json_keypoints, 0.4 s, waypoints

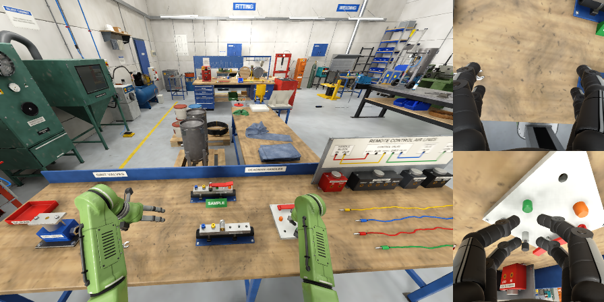R 524 -377 64, 32 -27 -91, 65 76 0, 22, tips 18 -19 146, 18 20 147, -18 19 146, -18 -19 147. L 516 313 158, 38 -9 -92, 11 -98 14, 126, tips 18 74 147, 18 -74 147, -18 -74 147, -18 74 147. Base. Camera 122 -5 733, 84 -5 -54, -6 -100 0
{"right": {"points": [485.3, -344.2, 173.3, 510.3, -392.9, 64.4, 537.6, -360.6, 64.4], "thumb": [17.9, -18.7, 146.1], "index": [18.4, 19.6, 147.1], "middle": [-18.4, 18.5, 146.2], "ring": [-18.4, -18.7, 146.7]}, "left": {"points": [470.5, 323.7, 268.2, 524.3, 240.8, 168.2, 507.9, 384.5, 147.2], "thumb": [18.4, 74.0, 146.6], "index": [18.4, -74.1, 146.5], "middle": [-18.4, -74.1, 146.5], "ring": [-18.4, 74.1, 146.5]}, "base": [0.0, 0.0, 0.000]}

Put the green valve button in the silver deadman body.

{"right": {"points": [485.3, -344.1, 146.4, 508.8, -394.4, 37.5, 539.2, -358.6, 37.6], "thumb": [17.9, -21.7, 147.1], "index": [18.4, 21.6, 147.1], "middle": [-18.4, 21.5, 147.2], "ring": [-18.4, -21.7, 146.7]}, "left": {"points": [470.4, 323.7, 268.2, 524.2, 240.8, 168.3, 507.8, 384.4, 147.2]}, "base": [-0.1, -0.1, 0.000]}
